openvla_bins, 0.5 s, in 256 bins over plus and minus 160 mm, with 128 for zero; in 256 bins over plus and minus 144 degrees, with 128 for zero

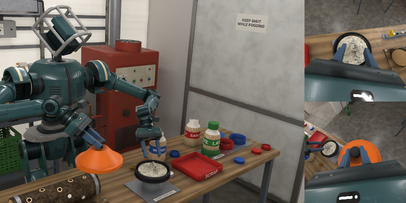R -187 147 1135, 76 65 9, -12 28 -95, 28. L 0 233 1416, 17 87 -47, -95 2 -30, 54. Base. Camera 797, 6 -95 -30

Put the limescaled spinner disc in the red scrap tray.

128 128 128 128 128 128 0 131 162 121 128 128 128 106 128 128 128
